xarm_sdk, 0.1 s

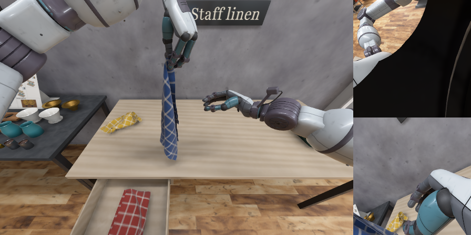R 632 -138 1167, 8 94 -32, 100 -8 -1, 32, tips 21 32 154, 30 84 155, 6 84 155. L 614 15 1344, 19 23 -95, 65 70 30, 0, tips 20 -49 153, 30 -61 155, 10 -60 154. Base. Head 0 40. Camera 197 0 1459, 76 0 -64, 0 -100 0
right.set_servo_cartesian([632.3, -138.0, 1166.8, -178.6, -71.2, 83.8])
right.set_gripper_position(228)
right.move_thumb(21.4, 31.7, 153.6)
right.move_index(30.0, 84.3, 154.9)
right.move_middle(5.7, 83.8, 154.5)
left.set_servo_cartesian([613.9, 15.2, 1344.4, 162.7, -0.9, 137.7])
left.set_gripper_position(0)
left.move_thumb(20.4, -49.1, 153.3)
left.move_index(30.3, -61.2, 154.5)
left.move_middle(10.5, -60.4, 154.4)
base.move(0.0, 0.0, 0.0)
head.move(0.1, 40.1)

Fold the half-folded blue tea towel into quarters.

right.set_servo_cartesian([633.3, -132.0, 1174.9, -178.7, -71.3, 83.9])
right.set_gripper_position(230)
right.move_thumb(21.5, 31.5, 153.6)
left.set_servo_cartesian([614.5, 14.6, 1345.6, 160.2, -0.4, 138.2])
left.set_gripper_position(3)
left.move_thumb(26.7, -88.6, 133.8)
left.move_index(27.6, -34.8, 141.2)
left.move_middle(7.2, -48.3, 147.7)
base.move(0.2, 0.0, 0.0)
head.move(0.2, 40.1)
